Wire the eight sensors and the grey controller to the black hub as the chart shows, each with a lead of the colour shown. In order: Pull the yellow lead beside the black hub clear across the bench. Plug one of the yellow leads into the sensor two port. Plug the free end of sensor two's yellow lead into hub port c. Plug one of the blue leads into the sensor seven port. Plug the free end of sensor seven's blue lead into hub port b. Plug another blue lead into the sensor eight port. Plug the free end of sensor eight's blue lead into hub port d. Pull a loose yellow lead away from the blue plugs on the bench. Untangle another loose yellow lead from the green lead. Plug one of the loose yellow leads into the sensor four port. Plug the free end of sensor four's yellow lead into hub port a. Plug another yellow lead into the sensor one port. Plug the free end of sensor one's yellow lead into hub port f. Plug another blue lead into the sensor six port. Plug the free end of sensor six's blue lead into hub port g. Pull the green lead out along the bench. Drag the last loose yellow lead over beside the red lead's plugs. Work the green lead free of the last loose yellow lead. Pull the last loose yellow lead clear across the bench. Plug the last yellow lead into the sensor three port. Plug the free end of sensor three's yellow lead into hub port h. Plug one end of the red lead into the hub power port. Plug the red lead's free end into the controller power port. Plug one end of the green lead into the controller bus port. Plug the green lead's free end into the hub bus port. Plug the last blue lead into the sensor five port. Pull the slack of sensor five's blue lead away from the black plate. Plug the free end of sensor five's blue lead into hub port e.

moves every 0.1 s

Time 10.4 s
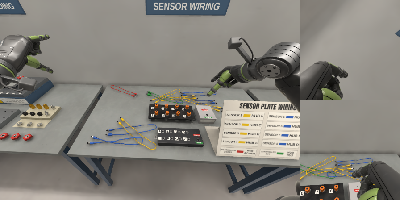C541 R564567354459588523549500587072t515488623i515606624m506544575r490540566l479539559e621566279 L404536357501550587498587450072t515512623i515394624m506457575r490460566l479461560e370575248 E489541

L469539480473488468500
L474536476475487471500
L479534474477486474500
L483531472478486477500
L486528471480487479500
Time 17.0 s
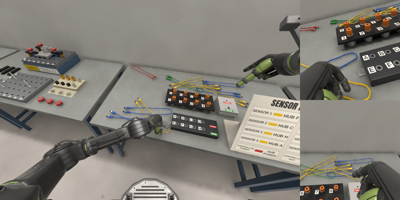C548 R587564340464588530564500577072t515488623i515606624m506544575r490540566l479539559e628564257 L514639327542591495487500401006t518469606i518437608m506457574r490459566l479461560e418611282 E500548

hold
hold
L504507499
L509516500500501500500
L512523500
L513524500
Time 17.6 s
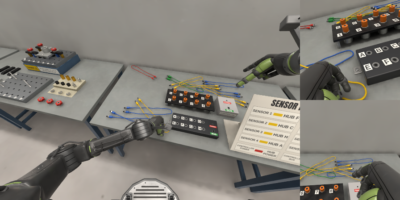C548 R587564340464588530564500577072t515488623i515606624m506544575r490540566l479539559e628564257 L517646328541591494486500401006t518469606i518437608m506457574r490459566l479461560e421613281 E500548

L510518499500500499500
L505510499
hold
L499500499
hold
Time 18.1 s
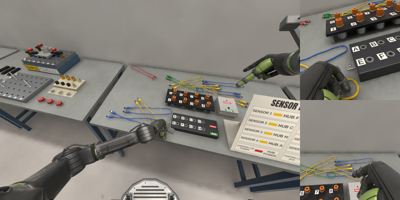C548 R586564340464588530564500577072t515488623i515606624m506544575r490540566l479539559e628564257 L520652328542590494486500401006t518469606i518437608m506457574r490459566l479461560e424616280 E500548

hold
L499500499
L499503499
L498504500
L499504499
L499504499
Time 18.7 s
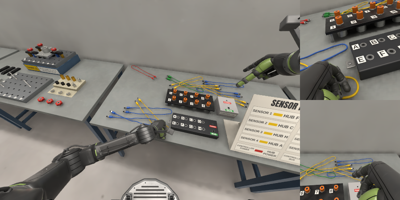C548 R587564340464588530564500577072t515488623i515606624m506544575r490540566l479539559e628564257 L520653328542590494486500401006t518469606i518438608m506457574r490459566l479461560e424616279 E500548

L499504499
L499499499
hold
Lr500501500
hold
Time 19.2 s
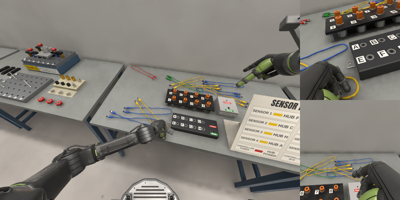C548 R587564341464588530564500577072t515488623i515606624m506544575r490540566l479539559e628564257 L520653328542591494486500401006t518469606i518438608m506457574r490460566l479461560e424616279 E500548

hold
hold
Lt500495500i500505500
L499499499r500499500
hold
Li501505500
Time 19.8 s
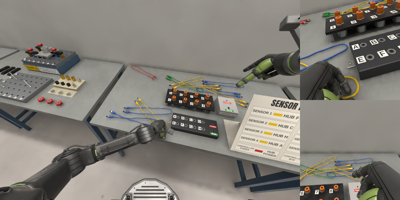C548 R587564340464588530564500577072t515488623i515606624m506544575r490540566l479539559e628564257 L520653328542590494486500401000t518464606i518442608m506457574r490460566l479461560e424616279 E500548

Li501505500
Lt500504500i501505500
Li500505499
Li500505499
L499500499
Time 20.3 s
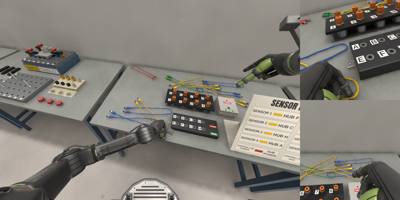C548 R587564340464588530564500577072t515488623i515606624m506544575r490540566l479539559e628564257 L520653328542591494486500401000t518467606i519449608m506457574r490460566l479461560e424616279 E500548

Li500500501
Lt500497499i500502499m500500499r500500499l500500499
L500501499t500494498i501504497m500500497r500500497l501500497
Lt500496499i501503498
Lt500496499i501504498m500500497r500500497l501499497
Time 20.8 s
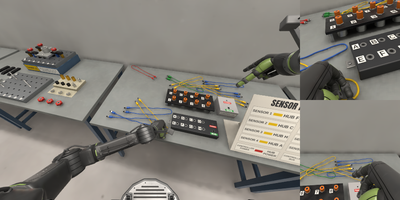C548 R587564341464588530564500577072t515488623i515606624m506544575r490540566l479539559e628564257 L520654328542590494486500401000t518465605i520450607m506457572r490460564l479461557e424616279 E500548

L499500499t500495499m500500497r500500497
Lt500495498i501505497m500500497l500500498
Lt500494498i501506497m500500497r500500497l500500498
Lt500494497i500506496m500500497l500500498
Lt499493497m500500497r500500497l500499498
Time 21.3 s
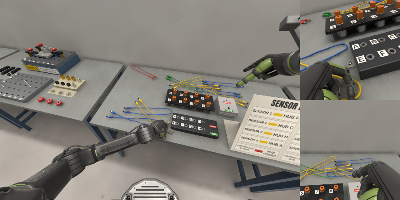C548 R587564341464588530564500577072t515488623i515606624m506544575r490540566l479539559e628564257 L520654328542590494486500401000t520464606i523452607m506457567r490460560l479460554e424616279 E500548

L499495499501499501500m500500497l500499498
L499488499i499506496r500499498l500499498
L498474502t500494497i500506496m500499498
L495462505t499496499i499504498r499499499l500499499
L492456507t499497499m500499501r499499500l500500501e495485518
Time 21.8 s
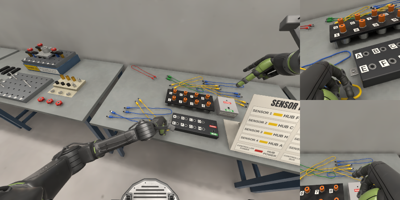C548 R587564340464588530564500577072t515488623i515606624m506544575r490540566l479539559e628564257 L519644329541591495487501401000t518464606i520451608m506456563r490459557l478459551e424614281 E500548

L490455509m500500502r500499501
L488455512t500496498m500500502l501501502
L487456513m500500502r500500501
L486456514
L485456514r500500501e494478519
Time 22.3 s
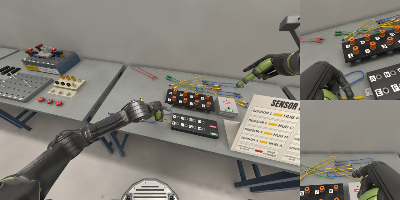C548 R587564340464588530564500577072t515488623i515606624m506544575r490540566l479539559e628564256 L513620335541591495487501401000t518464607i520451608m506456566r490458559l479460553e421605291 E500548

L485457514e495477519
L486456514e497477518
L487456513e499477517
L488455512e500476517
L490458509e501477515
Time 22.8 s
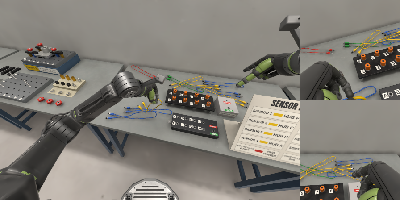C548 R587564340464588530564500577072t515488623i515606624m506544575r490540566l479539559e628564256 L506596343541591495487501401000t518464607i520451608m506456566r490458559l479460553e419592301 E500548

L492461506e503478514
L494464504e504480512
L497468502e505481511
L499471500
L498473499
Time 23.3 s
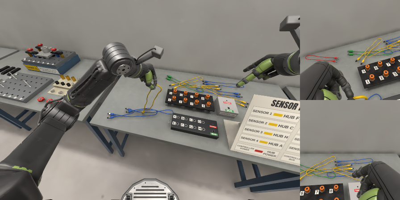C548 R587564340464588530564500577072t515488623i515606624m506544575r490540566l479539559e628564256 L504578345541591495487500401000t518464607i520451608m506456566r490458559l479460553e421581307 E500548

L498475499
L499476500
L494478504500498500500
L488481510500497500500
L483487514500497500500
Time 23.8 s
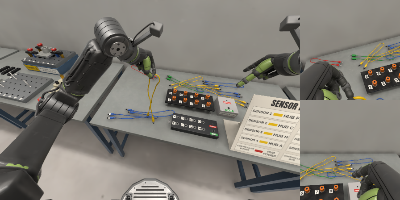C548 R587564340464588530564500577072t515488623i515606624m506544575r490540566l479539559e628564256 L501566348541591496489500401000t518464607i520451608m506456566r490458559l479460553e422573310 E500548

L480493517500496499500
L477494519500495499500
L475493522500495500500
L471490526501494500500
L467489530501493500500
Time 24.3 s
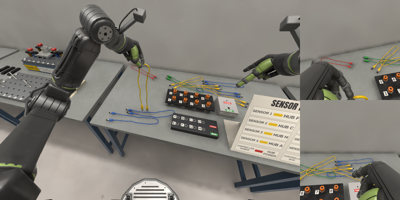C548 R587564340464588530564500577072t515488623i515606624m506544575r490540566l479539559e628564256 L489562360542591499498500400000t518464607i520451608m506456566r490458559l479460553e417570309 E500548

L463491534500493500500
L462495535500493500500
L461497535501492500500i501504497
L462499534501492500500t500495498i501505497
L469499528501494500500t500494497i501505496m500500499r500500499l500499499
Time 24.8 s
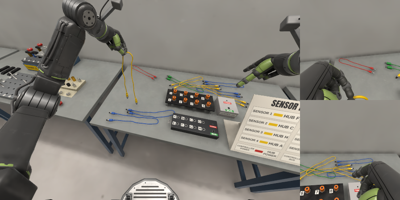C548 R587564340464588530564500577072t515488623i515606624m506544575r490540566l479539559e628564256 L469560380542591505512500401000t518464607i520451608m506456566r490458559l479460553e412566309 E500548

L476499521501495500500i501506496m500500498r499500498
L480499517501496500500t500493496i500507495m500500497l500499498
L481498516500496500500t500495498i500505497r500499498
L484498514500497500500t500496498i501504497m500500501r500499500l501500500
L488498510501498500500r500500501l500501501
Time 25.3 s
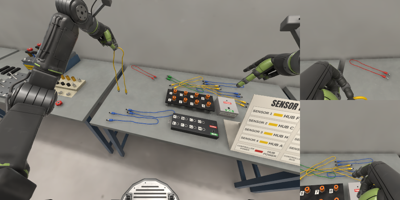C548 R587564340464588530564500577072t515488623i515606624m506544575r490540566l479539559e628564256 L459560391542591508519500402000t518464607i519451608m506456564r490457557l479458552e412563309 E500548

L492499505m500500502r500501502l500501502
Lm500500502
L499499499500499500500
hold
hold
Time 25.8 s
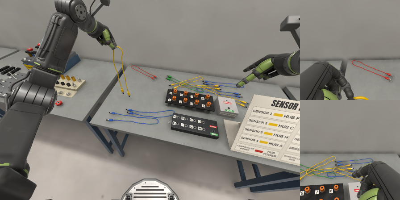C548 R587564340464588530564500577072t515488623i515606624m506544575r490540566l479539559e628564256 L457560392541591509520500402000t518464607i520451608m507456567r490458559l478459553e412562309 E500548

hold
hold
hold
hold
hold
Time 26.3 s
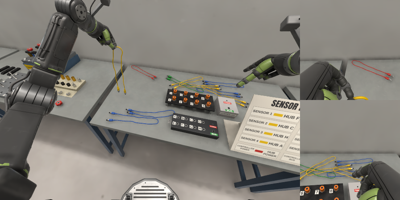C548 R587564340464588530564500577072t515488623i515606624m506544575r490540566l479539559e628564256 L457560392541591509520500402000t518464607i520451608m507456567r490458559l478459553e412562309 E500548

hold
hold
L498510500
L498523500500501500500
L501536498
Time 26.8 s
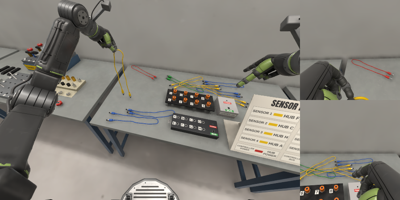C548 R587564340464588530564500577072t515488623i515606624m506544575r490540566l479539559e628564256 L457565393541591509520500402000t518464607i520451608m507456567r490458559l478459553e411565308 E500548

L505544495e493527490
L511547491e494528489
L518544487
L524541483
L527540482
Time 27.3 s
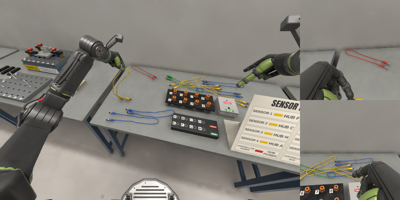C548 R587564340464588530564500577072t515488623i515606624m506544575r490540566l479539559e628564256 L465589388541591509520500402000t518464607i520451608m507456567r490458559l478459553e410580303 E500548

L527539481
L527538481
L527538481
L527538482
L526538482
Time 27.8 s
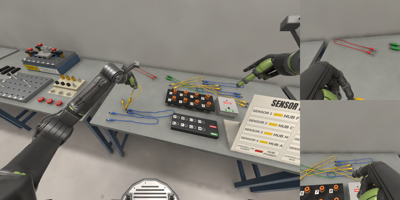C548 R587564340464588530564500577072t515488623i515606624m506544575r490540566l479539559e628564256 L480611378541591509520500402000t518464607i520451608m507456567r490458559l478459553e414594297 E500548

L526539482e511519490
L526540482
L525539482
L525540482
L526539482
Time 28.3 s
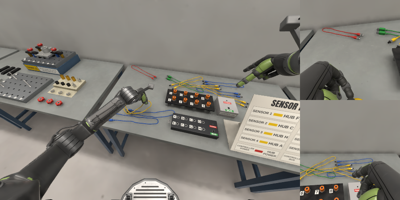C548 R587564340464588530564500577072t515488623i515606624m506544575r490540566l479539559e628564256 L495633369541591508520500402000t518464607i520451608m507456567r490458559l478459553e422605291 E500548

L527539481
L526536482e518515490
L521529485
L515520489
L508509493
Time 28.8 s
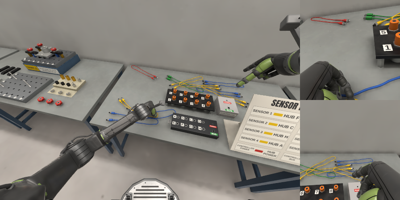C548 R586564340464588530564500577072t515488623i515606624m506544575r490540566l479539559e628564257 L507651361541591508520500402000t518464607i520451608m507456567r490458559l478459553e430613286 E500548

L502503497
L499499499
hold
hold
Lt500497500i500503499r500500501l501500501
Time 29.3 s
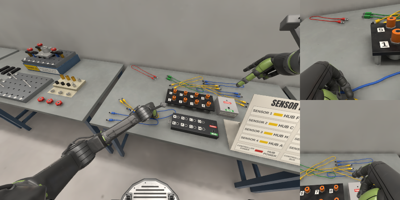C548 R586564340464588530564500577072t515488623i515606624m506544575r490540566l479539559e628564257 L508652360541591508520500402000t518464607i520451608m507456567r490458559l478459553e431613285 E500548

Lt500507508i498491508m500500502r500500502
Lt498521515i496474515r500501505l500500503
Lt498529515i496462514m500502505r500500504l500500503
Lt499526509i498464508l500500503
L498507498499500501500t497523503i499468502m500500505r500500502
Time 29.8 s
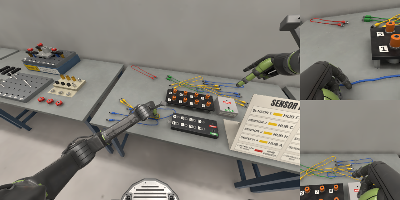C548 R587564341464588530564500577072t515488623i515606624m506544575r490540566l479539559e628564257 L509649361542590509520501402033t519487623i516420624m507458571r490459564l478460557e431613286 E500548

Lt495519500i499477499
Lt493516499i498486498l500501501
Lt491514499i499503500r500501501
Lt490510499i500511501
Lt493495500i500510503l501501501
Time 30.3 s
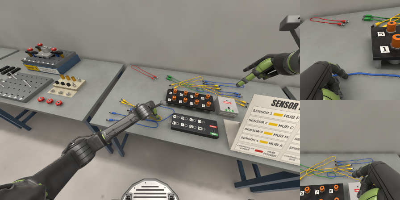C548 R587564341464588530564500577072t515488623i515606624m506544575r490540566l479539559e628564257 L508649362542590509520500402061t518505624i515400623m507456574r490460566l478461559e431613286 E500548

Lt496485500i500512503m500500498r500500499l501500500
Rt500501500i500499500 Lt498480500i500515503m500500497r500500497l501500497
Rt500512502i500489502 L495501497t498481500i500516502m500500497
Rt500512501i500487501 L491488497m500500497r500500497
Rt500507502i500492502r500500499 L488472497m500500497r500500497l501500498
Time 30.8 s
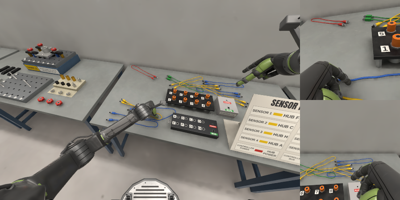C548 R587564341464588530564500577057t515497625i515595625m506544575r490540566l479539559e628564257 L507647360541591508520500402034t516485624i515417627m507456571r490460563l479461556e429612286 E500548

Rt500521501i500479501m500500497r500500498l500501498 L486457497500499500500t500498499m500500497r500500497l501499498e487489509
Rt500502499i500496499m499500500r500501500l500500501 L481457495500498500500t500511498i500492498m500500503r500500502l500500502e485489507
Rt500497498i500502498m500500501r500500501l500500501 L486475496500498500500t499513500m500500506r500499504l500500505e490494503
Rt500494498i500508498 L494493498
Rt500499499 Lr500500502l500500502
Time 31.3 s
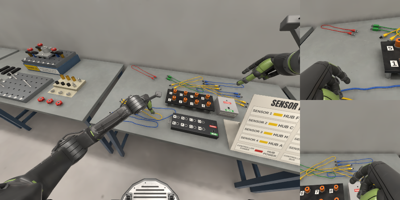C548 R587564340464588530564500577050t515502624i515589625m506544575r490540566l479539560e628564257 L501633359541591510522500403047t515495624i515410625m507456574r490459565l479461559e424609288 E500548

L499498500
L490488499500499499500
R498499500 L478474499500497498500r500500501
L467469497500495498500
L461470494500494499500
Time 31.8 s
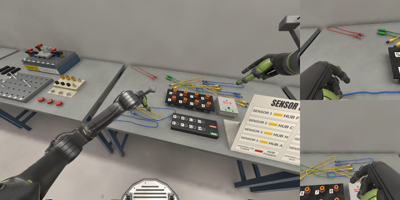C548 R586564341464588530564500577048t515503624i515590624m506544575r490540566l478539560e628564257 L492624359542590512527500404048t515496624i515410625m507456575r490460566l479461559e418607287 E500548

L459472492500494500500
L458472492500495500500e471488494
R500499499 L458472492500495500500e470487494
L457472492500494499500e472487493
L457472492500494499500e473487491
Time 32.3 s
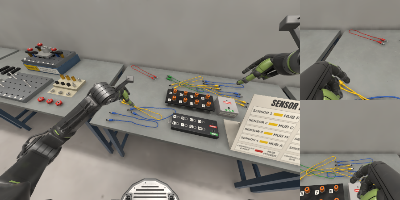C548 R587564341464588530564500577048t515503624i515590624m506544575r490540566l478539560e628564257 L470609355541589517537500407048t515496624i515410625m507456575r490460566l479461559e403601284 E500548

L458472492500494500500e474485491
L458472492500494500500
L458472492500494500500
L458472492500494499500
L457472492500494499500
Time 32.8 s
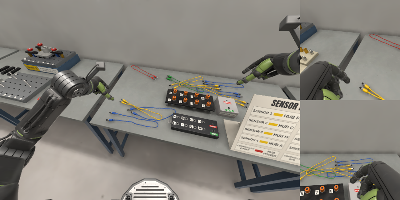C548 R587564341464588530564500577048t515503624i515590624m506544575r490540566l478539560e628564257 L447594351540589522548500412048t515496624i515410625m507456575r490460566l479461559e389593278 E500548

L458472492500494500500
L458472492500494500500
L458472492500494500500
L458472492500494500500
L458472492501494499500e481479481
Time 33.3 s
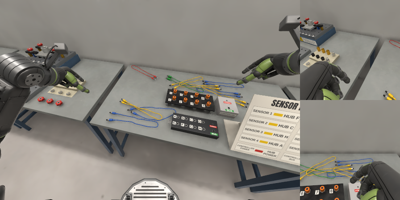C548 R587564341464588530564500577048t515503624i515590624m506544575r490540566l478539560e628564257 L424579348538589526558500418048t515496624i515410625m507456575r490460566l479461559e378583270 E500548

L458472492501494499500
L465476493500495500500
L475483494500496500500
L486490497
hold
